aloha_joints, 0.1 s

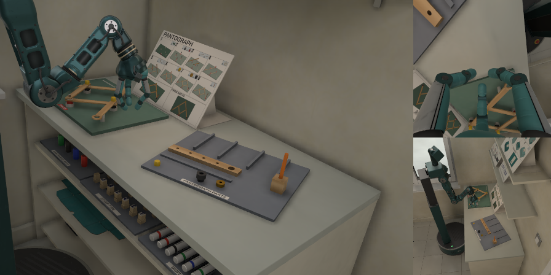R joints 26 5 132 -28 -105 -150, 348 -181 906, 1 1 -100, -33 94 0, 28, tips 0 -22 153, 19 11 153, -19 11 152. Torso joints 671. Base. Camera -629 -916 1393, 82 38 -43, 47 -88 12
[0.445, 0.090, 2.308, -0.484, -1.832, -2.611, 0.19, 0.000, -0.022, 0.153, 0.019, 0.011, 0.153, -0.019, 0.011, 0.152, 0.671, 0.000, 0.000, 0.000]

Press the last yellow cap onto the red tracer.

[0.624, 0.090, 2.282, -0.414, -1.767, -2.684, 0.19, 0.000, -0.022, 0.153, 0.019, 0.011, 0.153, -0.019, 0.011, 0.152, 0.671, 0.000, 0.000, 0.000]
